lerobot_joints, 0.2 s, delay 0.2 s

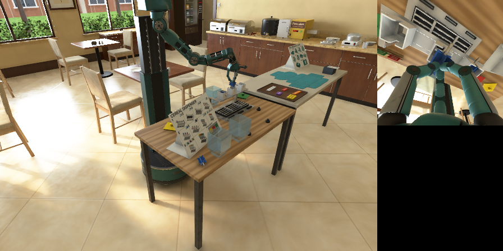R joints -51 40 67 29 -80 133, 381 464 1002, 0 -1 -100, 17 -98 1, 0, tips 0 -10 152, 6 4 151, -6 4 151. Torso joints 798. Base. Camera 1655 -775 1613, -73 46 -51, 54 84 -2
{"j1.pos": -51.5, "j2.pos": 39.5, "j3.pos": 67.3, "j4.pos": 29.3, "j5.pos": -79.7, "j6.pos": 133.4, "grip.pos": 0, "thumb_x.pos": 0.0, "thumb_y.pos": -9.8, "thumb_z.pos": 152.3, "index_x.pos": 6.4, "index_y.pos": 3.7, "index_z.pos": 150.9, "middle_x.pos": -6.1, "middle_y.pos": 3.5, "middle_z.pos": 151.4, "t1.pos": 798.2, "forward.pos": 0.0, "left.pos": 0.0, "turn_left.pos": 0.0}

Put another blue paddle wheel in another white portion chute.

{"j1.pos": -51.4, "j2.pos": 39.1, "j3.pos": 66.4, "j4.pos": 29.5, "j5.pos": -78.1, "j6.pos": 132.5, "grip.pos": 8, "thumb_x.pos": 0.0, "thumb_y.pos": 15.2, "thumb_z.pos": 135.3, "index_x.pos": -6.6, "index_y.pos": -12.3, "index_z.pos": 139.0, "middle_x.pos": 9.8, "middle_y.pos": -15.4, "middle_z.pos": 137.5, "t1.pos": 798.3, "forward.pos": 0.0, "left.pos": 0.0, "turn_left.pos": 0.0}
